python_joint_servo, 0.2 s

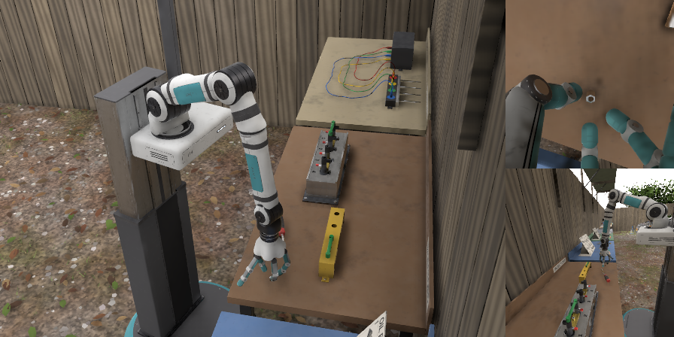R joints 13 58 111 0 11 -3, 486 -97 40, 0 0 -100, 99 -16 0, 35, tips 0 -26 147, 112 -37 129, 16 21 147, -15 20 147, -111 -36 131. Torso joints 900. Base. Camera 1183 -1250 1346, -45 70 -55, 85 52 -5
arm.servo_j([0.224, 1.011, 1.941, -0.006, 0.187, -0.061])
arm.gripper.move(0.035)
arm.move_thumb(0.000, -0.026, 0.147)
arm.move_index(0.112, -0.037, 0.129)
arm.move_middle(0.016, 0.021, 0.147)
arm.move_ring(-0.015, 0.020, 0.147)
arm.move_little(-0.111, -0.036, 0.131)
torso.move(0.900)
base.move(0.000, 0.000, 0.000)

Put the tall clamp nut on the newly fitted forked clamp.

arm.servo_j([0.223, 1.056, 1.912, -0.012, 0.172, 0.065])
arm.gripper.move(0.028)
arm.move_thumb(0.000, -0.021, 0.146)
arm.move_index(0.113, -0.037, 0.130)
arm.move_middle(0.014, 0.018, 0.147)
arm.move_ring(-0.012, 0.017, 0.146)
arm.move_little(-0.113, -0.037, 0.129)
